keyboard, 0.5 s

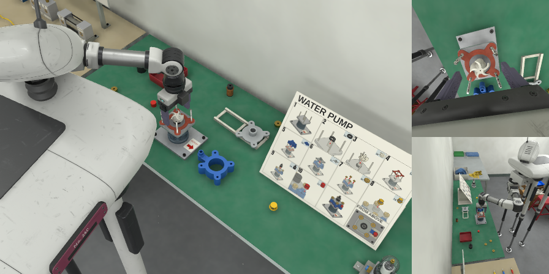R -105 1121 994, 0 100 0, 66 0 75, 86. Base. Camera 1250, -1 78 62, 100 1 0

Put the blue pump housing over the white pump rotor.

> d34 r33 s34 z6
